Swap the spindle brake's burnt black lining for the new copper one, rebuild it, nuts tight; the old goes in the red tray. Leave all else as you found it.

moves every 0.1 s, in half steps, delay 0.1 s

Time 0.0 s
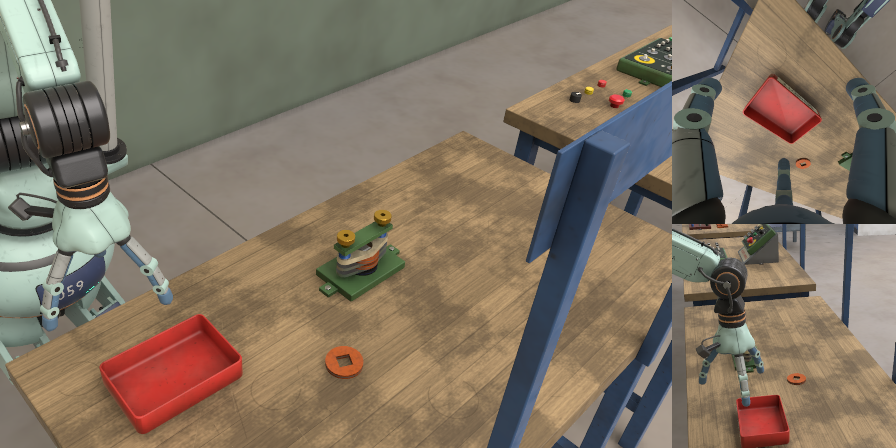C538 R431659410499600500563500578142t500418647i571541647m429541647e389565479

hold
B500502500
B501506500
B502511500
B502516500
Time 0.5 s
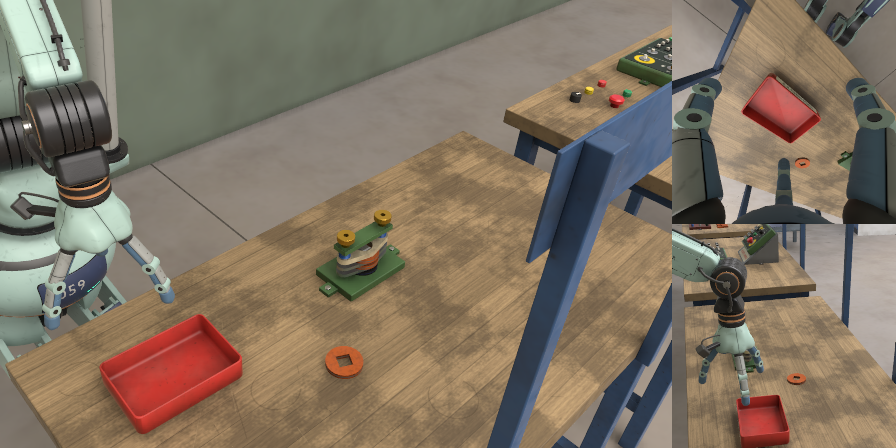C538 R432659411499600500563500578142t500418647i571541647m429541647e390565480

B502521500
B503526500
B504530500
B505533500
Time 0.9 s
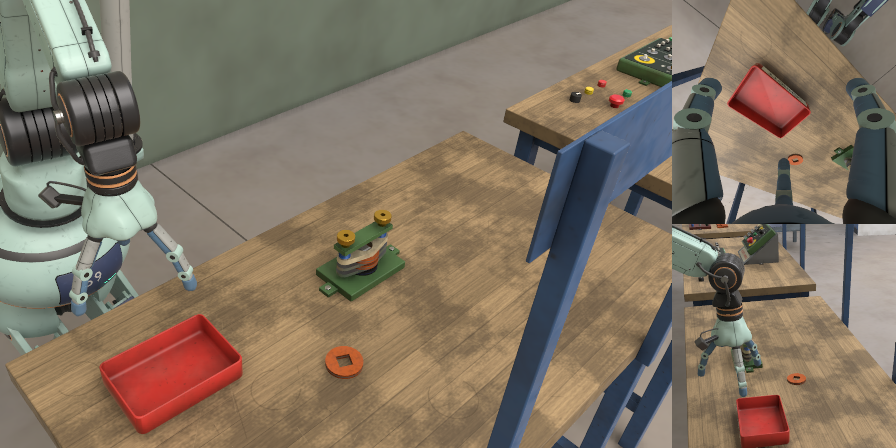C538 R439659418499600500563500578142t500418647i571541647m429541647e396565486

B505535500
B505536500
B504535500
B504535500
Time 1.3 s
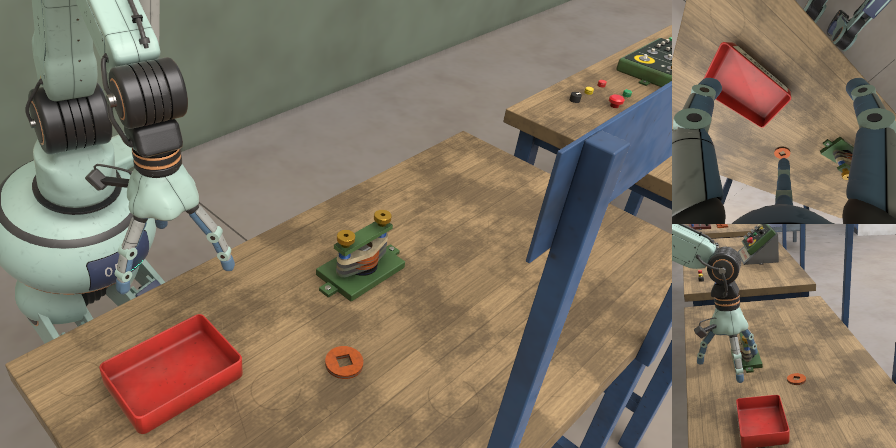C538 R451659429499600500563500578142t500418647i571541647m429541647e407565497

B504534500
B504531500
B504528499
B503524499
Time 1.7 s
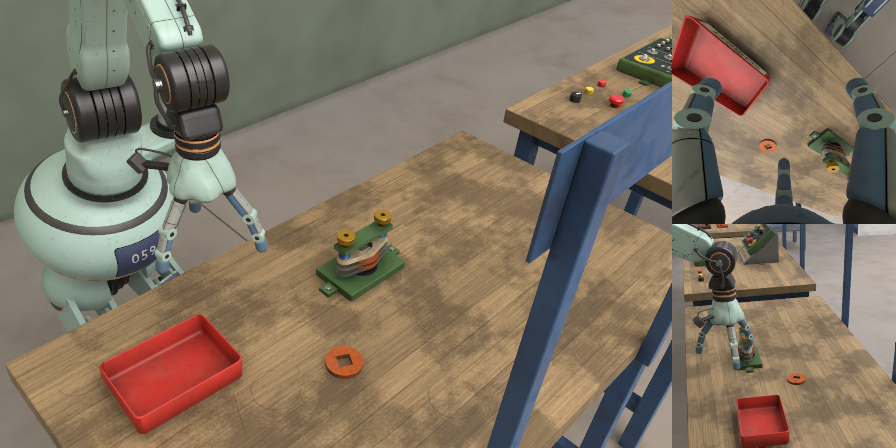C538 R461659439499600500563501578142t500418647i571541647m429541647e418565507

B503520500
B502515501
B501509500
B500504500
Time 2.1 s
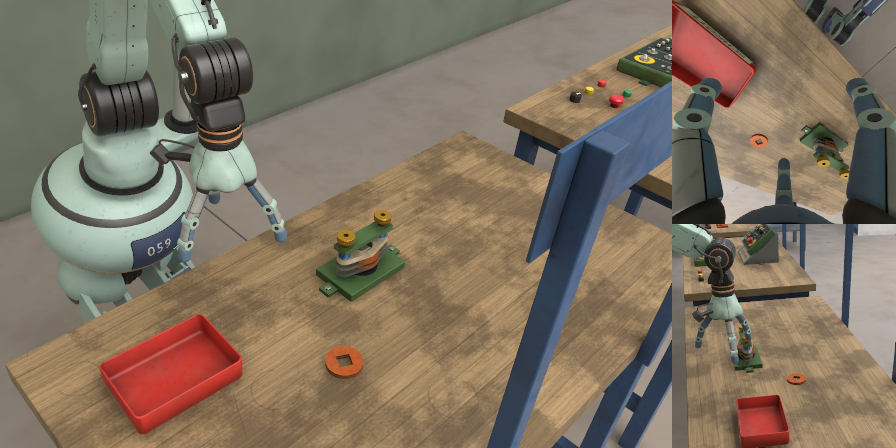C538 R467660445499600500563501578142t500418647i571541647m429541647e424565514

hold
hold
hold
hold
R513500506500532500500t500511500i491495500m509495500
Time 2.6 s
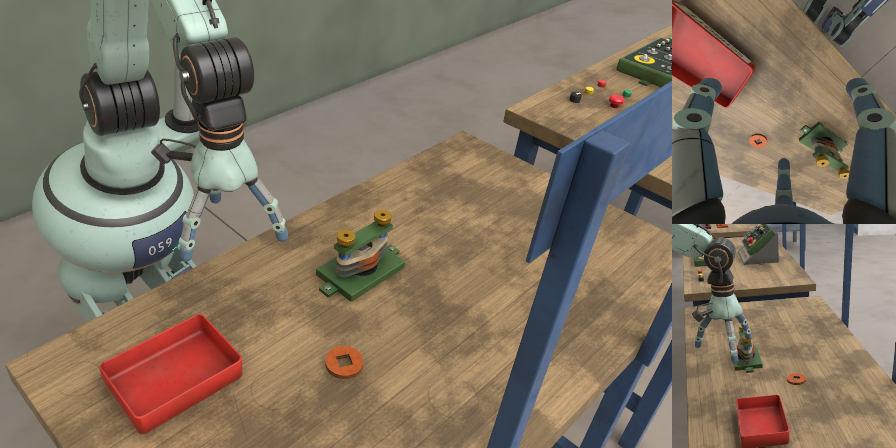C538 R467660445499600500563500578142t500418647i571541647m429541647e425565514

R528500513500564500500t500512500i490494500m510494500
R539500519500582500500t500511500i491495500m509495500
R546500523501592498500t500507499i491495499m509495499
R546500523501594498500t500506500i491495500m509495500
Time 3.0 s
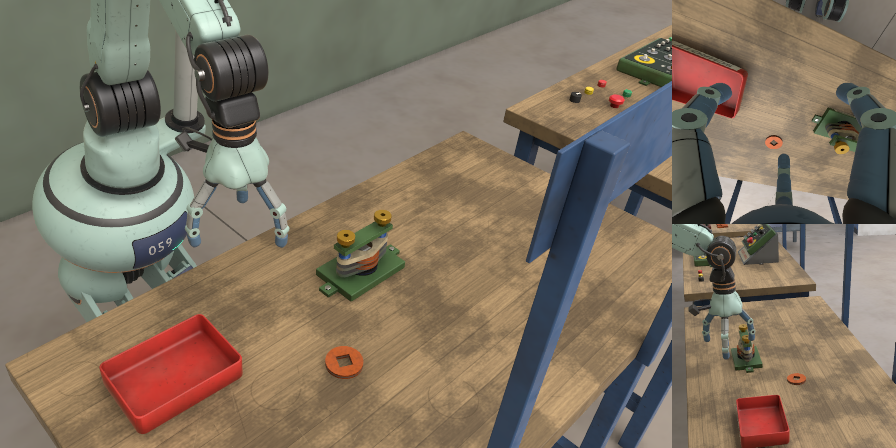C538 R472660448499600500589501546125t500430647i561535647m439535647e426566514

R546500523501594498500t500505500i491495500m509495500
R547500524500596500500t500506500i490494500m510494500
R547500524502596501500t500507500i490494500m510494500
R547500524501596498500t500508500i490494500m510494500
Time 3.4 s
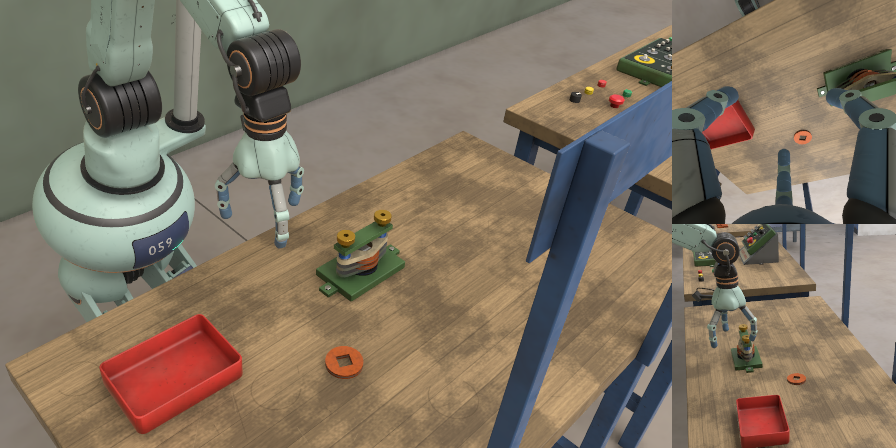C538 R483660453499600500597501477105t500437647i551529647m449529647e428566513

R546500523501596498500t500508500i490494500m510494500
R546498523501596498500t500508500i490494500m510494500
R546500523501596498500t500508500i490494500m510494500
R547500524500596500500t500508500i489494500m511494500
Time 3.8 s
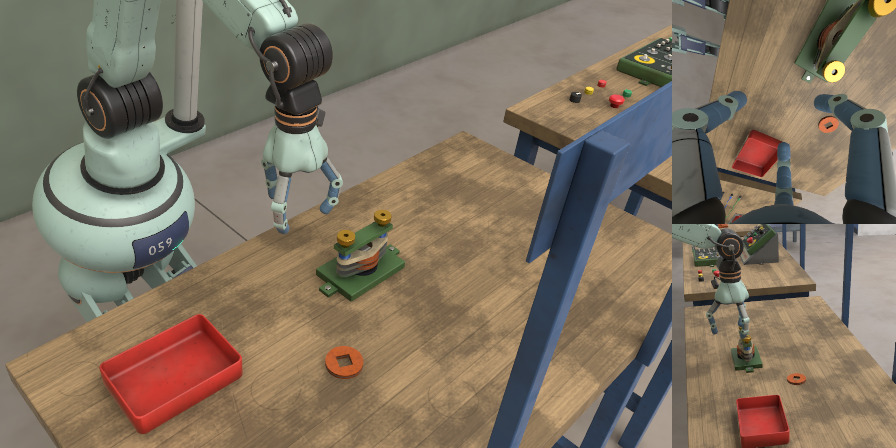C538 R493659458500600500558500418080t500446647i539522647m461522647e432568512

R547500524500596500500t500511500i489494500m511494500
R547500524501596498500t500512500i495497500m505497500
R546500523501594498500t500512500i495497500m505497500
R546500523501596498500t500512500m503498500
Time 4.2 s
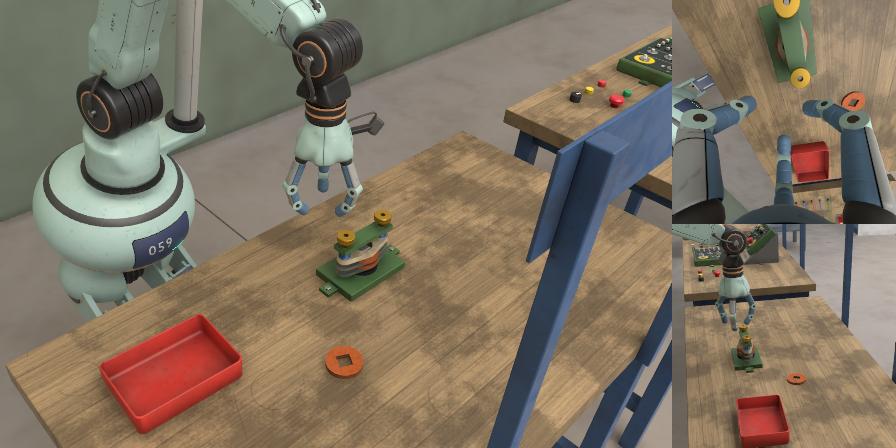C538 R504660463500600500489500401054t500459647i527516647m472516647e436569511

R546500523500596500500t500505499i492496498m508496498
R547500524500596500500t500518493i475486488m525486488
R547500524501596498500t500506498i493496497m507496497
R546502523501596498500t500516495i484491492m516491492
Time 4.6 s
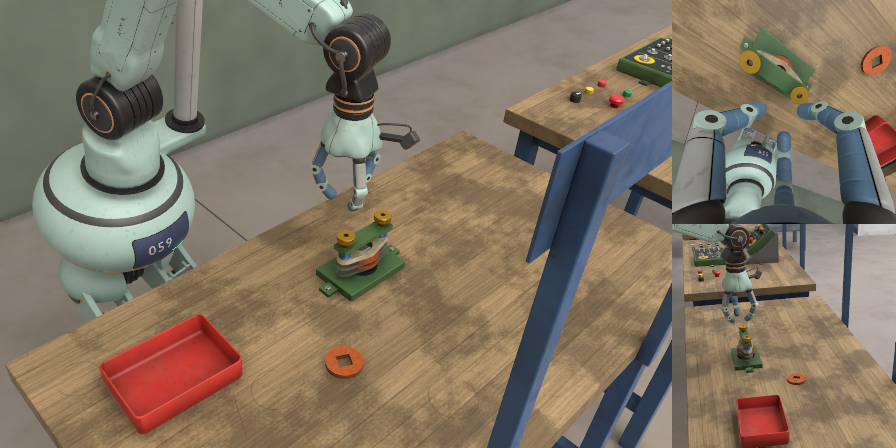C538 R514659469500600500426500433032t500471645i518511645m482511644e442572510

R546506523502594501500t500494504i514508506m486508506
R546512523502584501500
R543518521500568500500
R530522515498544499500
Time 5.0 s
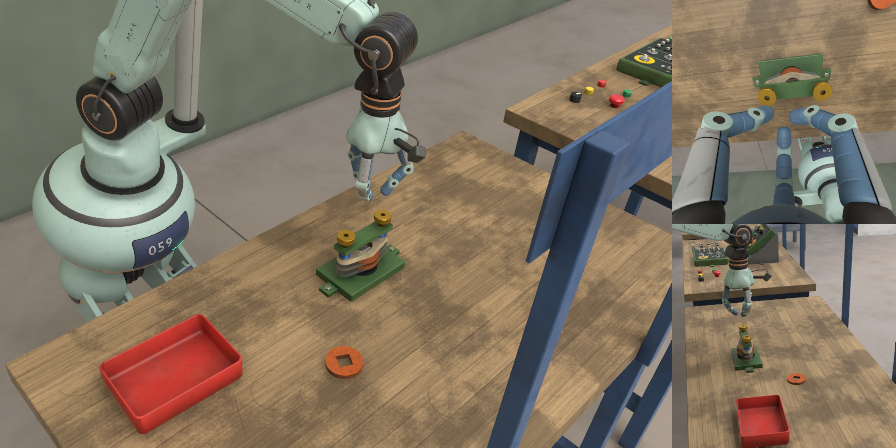C538 R524661474499600500400499495028t500475646i518510645m482510645e448575510

R516522509501520498500
R505514504501506498500
hold
R500500500
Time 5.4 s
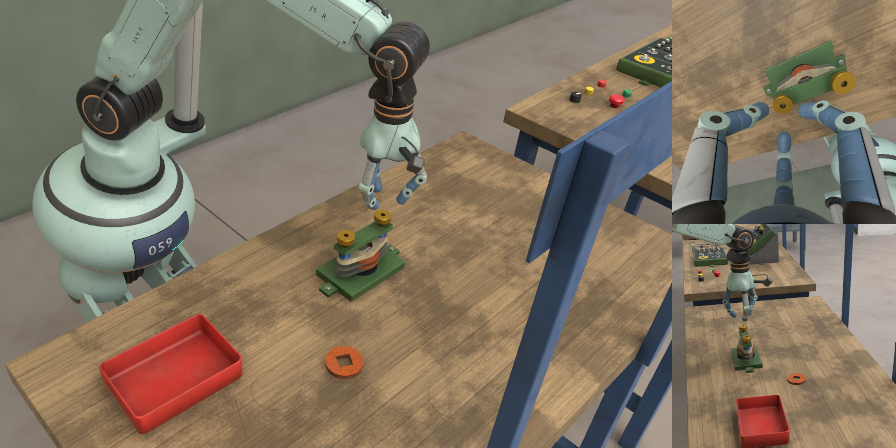C538 R528665476500600500401500516040t500472647i524514647m476514647e452577509

hold
R500502500
R500512503
R503524505
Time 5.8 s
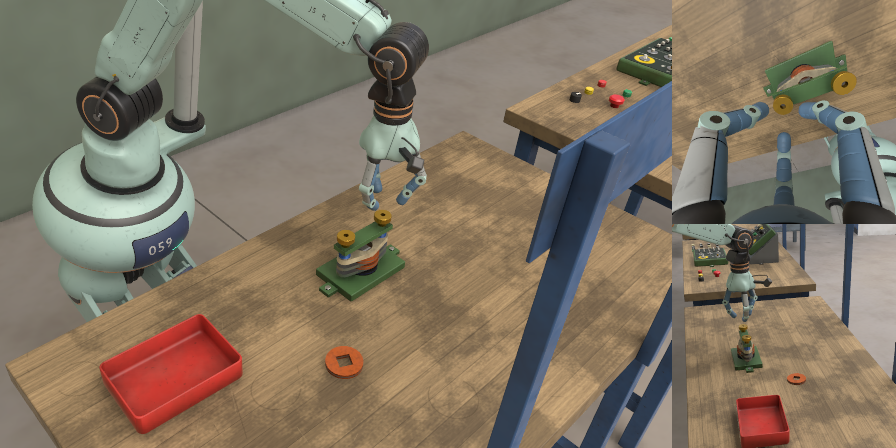C538 R529665476500600500401500516040t500472647i524514647m476514647e452577509

R503534505
R503536503
R500528500
R500520500
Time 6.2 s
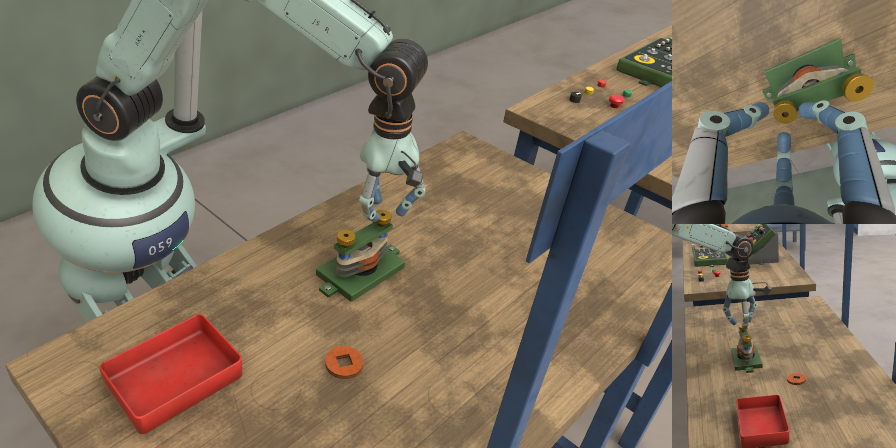C538 R529673477500600500401500516040t500472647i524514647m476514647e454578509

R500516500
R500514500
hold
hold
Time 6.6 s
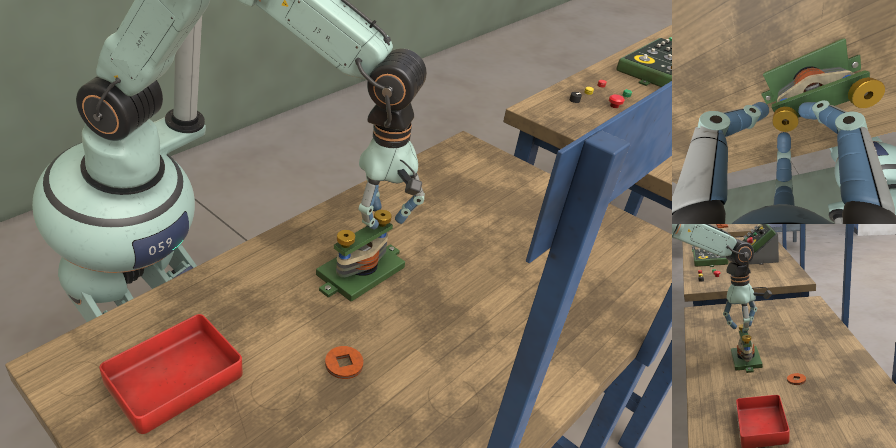C538 R529676477500600500401500516040t500472647i524514647m476514647e455579508

Rt500506500i496497500m504497500
hold
Rt500506500i496497500m504497500
Rt500506500i495497500m505498500
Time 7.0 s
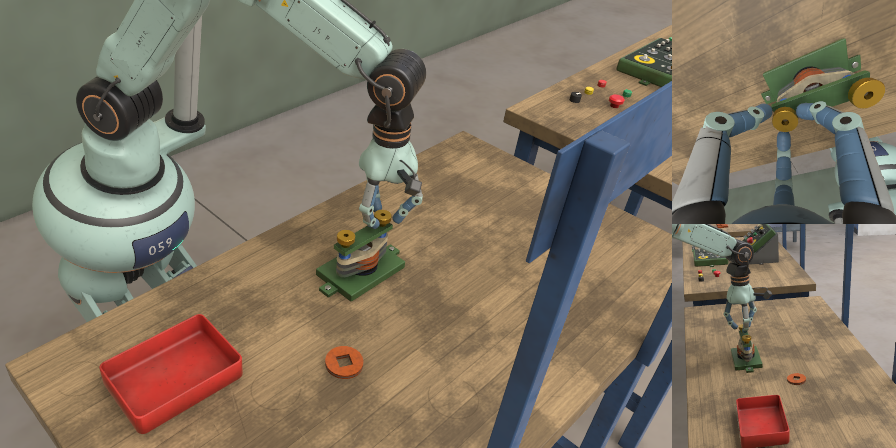C538 R529676477500600500401500516032t500477647i521512647m479512647e455579508

Rt500506500i499500500m505498500
Rt500501500m505498500
Rm505497500
Rt500507497i492495497m505496497
Rt500515494i483490492m514492492
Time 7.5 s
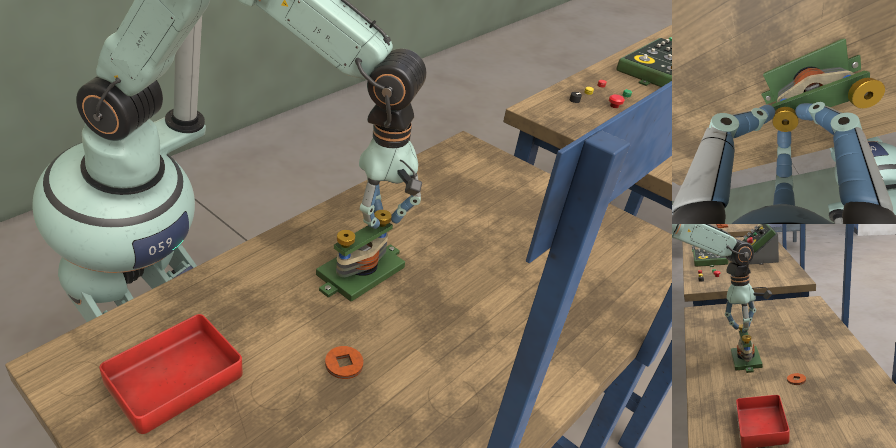C538 R529676477500600500401500516027t500479647i521512647m483510647e455579508

Rt500518492i479488489m517490489
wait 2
R500500500499492502500t500522488i473484483m524485483
R500500500499484502500t500526485i468482478m529482479
R500500500500482500500t500527484i468481477m530482477
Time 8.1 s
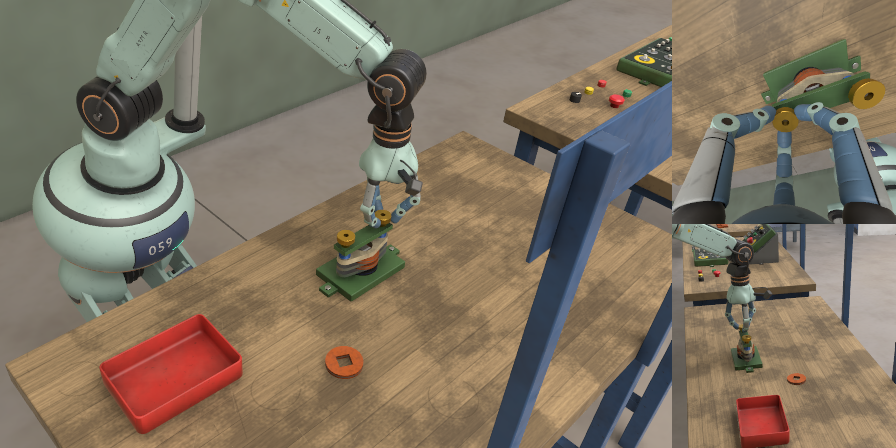C538 R529676477500600500401500514023t500482647i519511647m484510646e455579508

R499500502500482500500t500527484i468480476
R499500502500484500500i468479476m532483476
R499500502500486500500t500529482i467477474m534483474
R499500502500486500500t500530481i467476473m535483472
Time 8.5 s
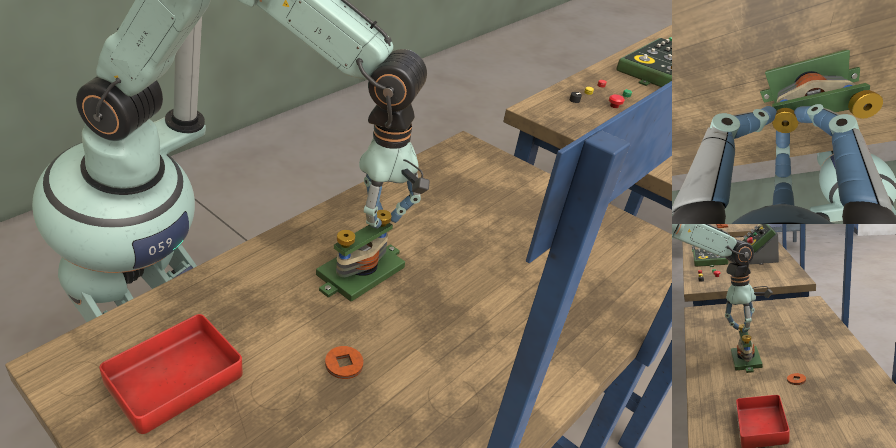C538 R529676477500600500400500501023t500482646i517513646m483508646e455579508

R499500502500484500500
R499498502500484500500i469475473m536484472
R499498502500486500500
R499500504502488501500i470473474m538486472
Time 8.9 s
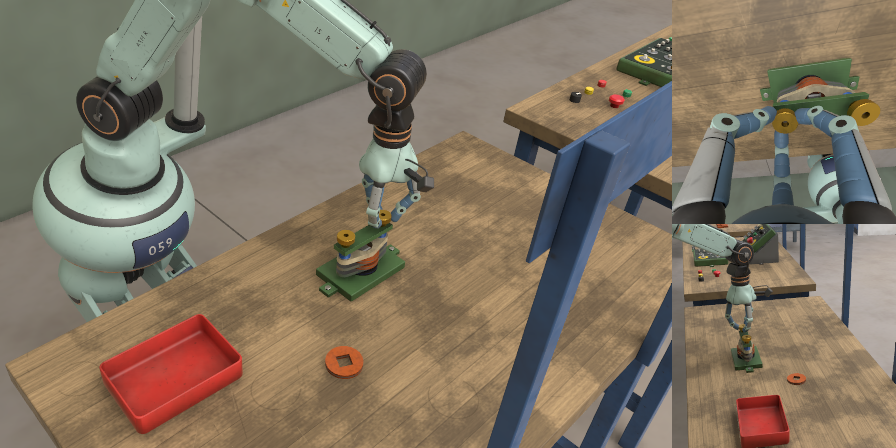C538 R529676477500600499401500490022t500482646i515514646m482506646e455579508

R499498504502492501500
R500500500500502500500i471471474m538487472
hold
Ri472470473m539488472
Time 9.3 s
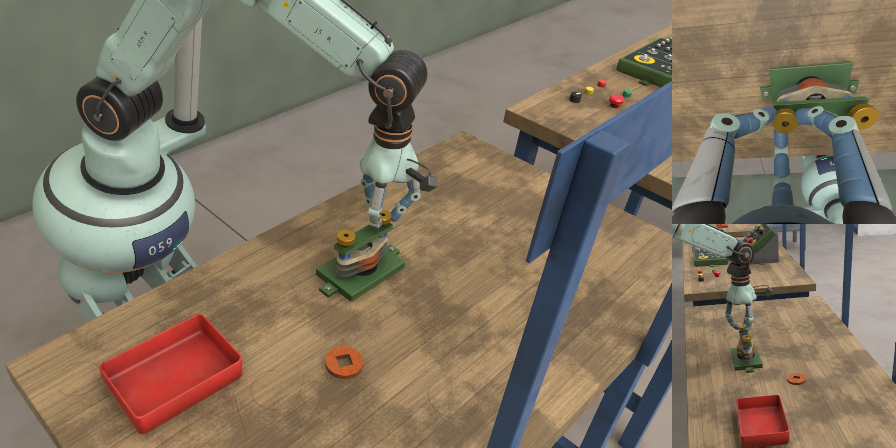C538 R529676477500600500401500486022t500482646i515514646m482506646e455579508

R499500502500498500500
hold
hold
R499498502500492500500i472469473m539489472
R497498503500486500500
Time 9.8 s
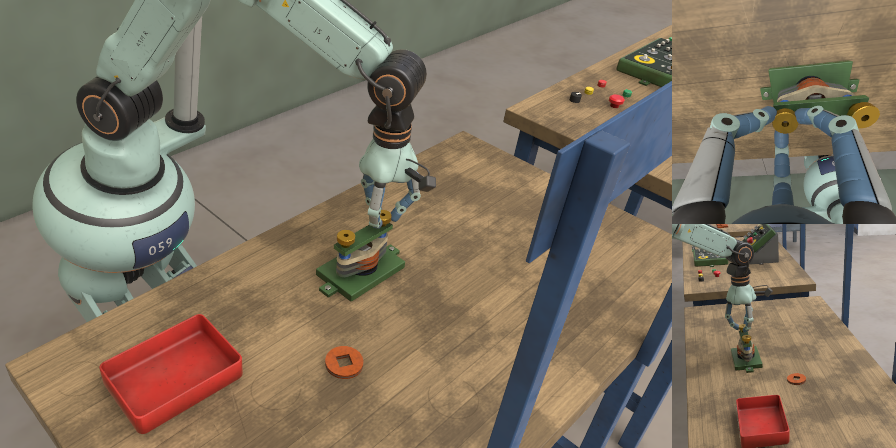C538 R529676477500600500401500487022t500482646i515514646m483506646e455579508

R497498503500482500500
R499498502500478500500t499530482i472467472m538490473
R500498497500470500500t499530481i471467471m536492474
R500498497500464500500
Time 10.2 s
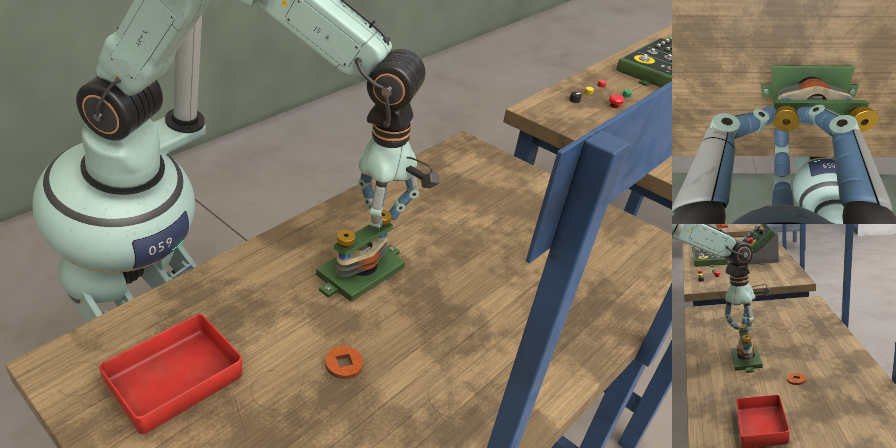C538 R529676478500600500403500475021t500482646i517514647m485505645e455579509

R500498497500456500500t499530481i472465471m536495475
R500498497500450500500t499525486i475469477m531495480
R500498497500444500500t500510496i490486494m511497495
R500498497500436500500t500499500i501499500m499501500
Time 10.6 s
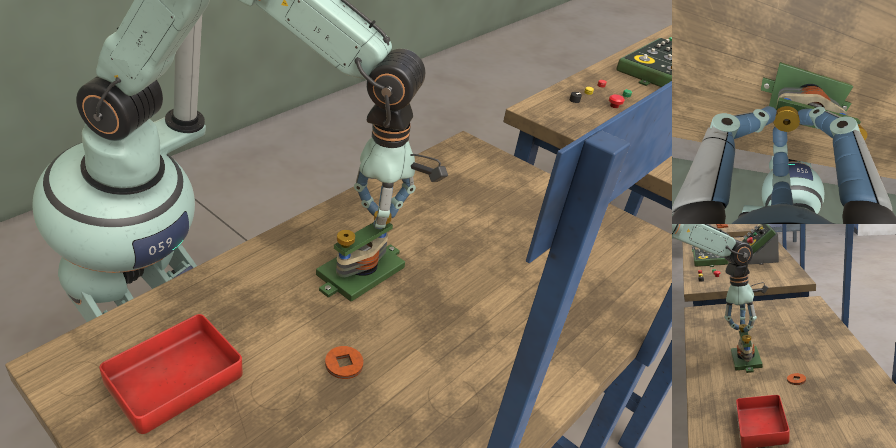C538 R529676478500600500415500447021t500482646i515517646m485503645e455579509

R501500496500428500500t500497500i505499500m498504500
R503500497500428500500t500495500i507500501m497506501
R503502497500452500500t500489500i513500500m490510501
Ri511500500m489512501
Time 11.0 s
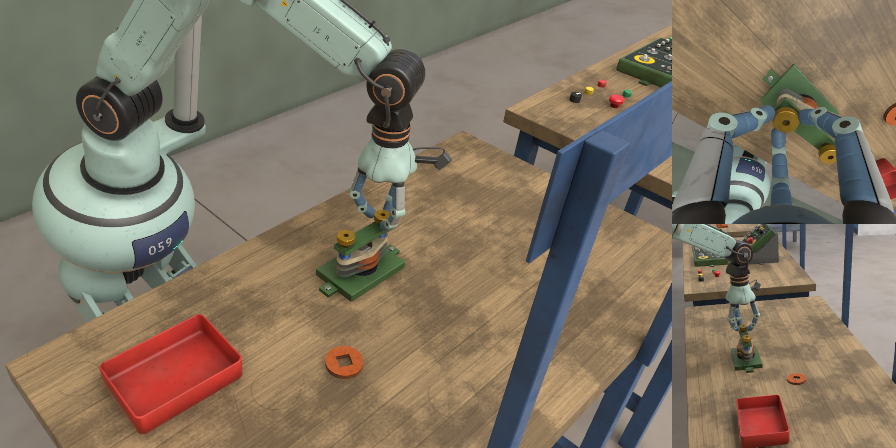C538 R529676477500600500451500413028t500479646i518518646m481504645e455579508

Ri506498500m491512501
Rt500498500i502497500m498506501
R500500500500504500500
R500500500500532500500m502499500
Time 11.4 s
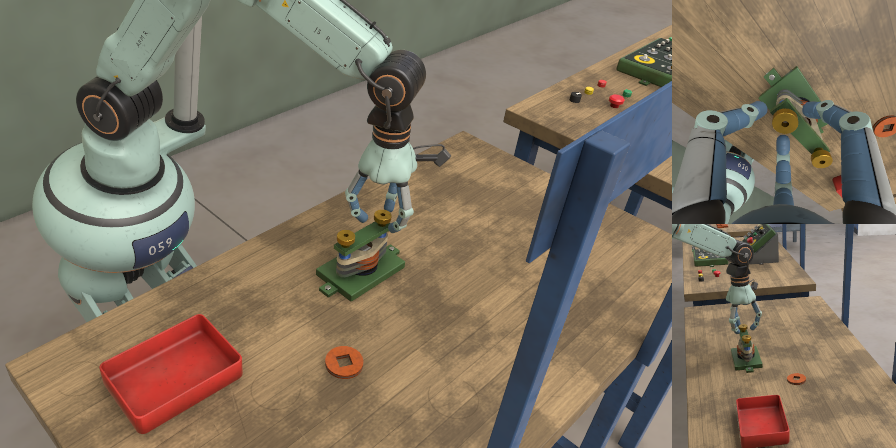C538 R529676477500600500457500410048t500469647i527517647m471516646e455579508

R500500500500566500500
R500500500500582500500
R500500500500586500500
R500500500501586498500
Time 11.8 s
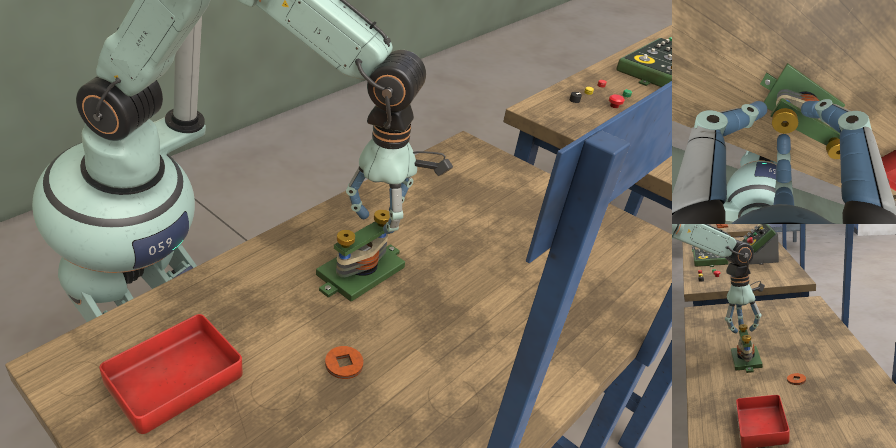C538 R529676477500600500425499434046t500469647i527516647m473515647e455579508

R500500500501588498500t500505500i496498500m504498500
R500500500500588500500
R500500500500582500500t500505500i496498500m504498500
R500500500500552500500t500505500i496497500m504498500
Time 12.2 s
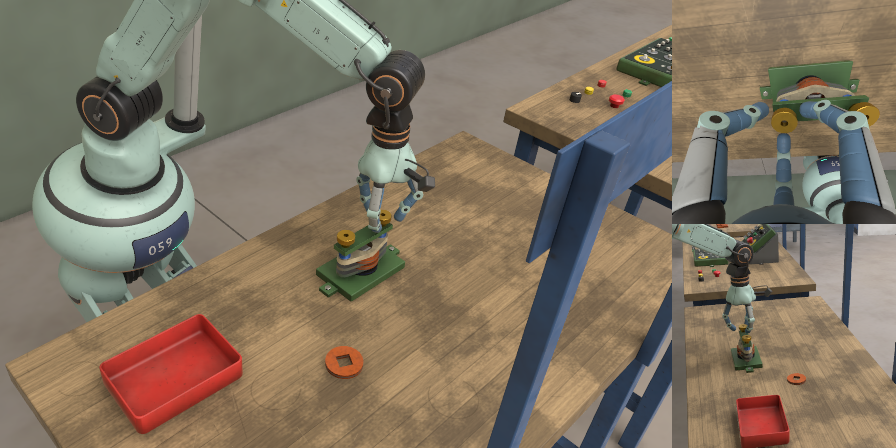C538 R529676477500600500400500494040t500473647i524514647m475514647e455579508

R500498500500520500500t500505500i496497500m504498500
Rt500505500i496497500m504498500
Rt500505500i496498500m504498500
R500500500500498500500t500500499i498499500m504498500
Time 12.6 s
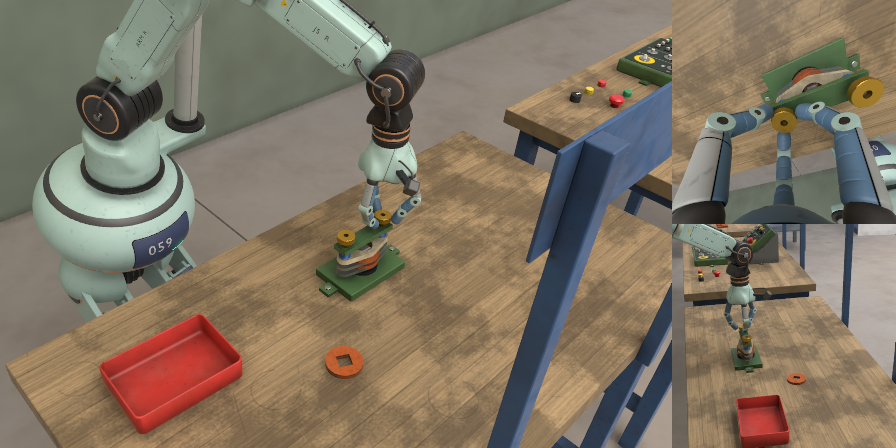C538 R529676477500600500402500518030t500478647i520511647m480512647e455579508

R500502500500486500500i500500499m504498500
R500502500500470500500m502499500
R500500500500450500500t500508498i492495497m506497497
R500500500500434500500t500513496i486492494m512493493
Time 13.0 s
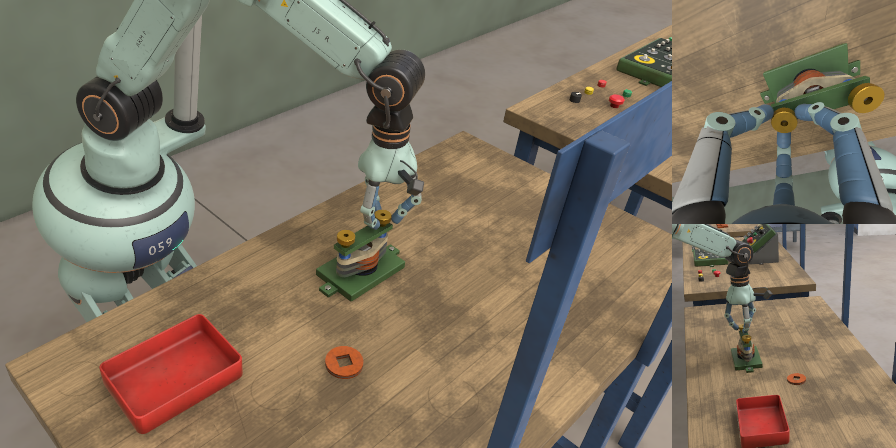C538 R529676477500600500400500507028t500477646i520512646m482510647e455579508

R500500500500418500500
R500500500499404502500t500511495i487490493m514494493
R500498500499398502500t500513494i488486492m517496492
R500498500500396500500t500511495i491483493m516500494
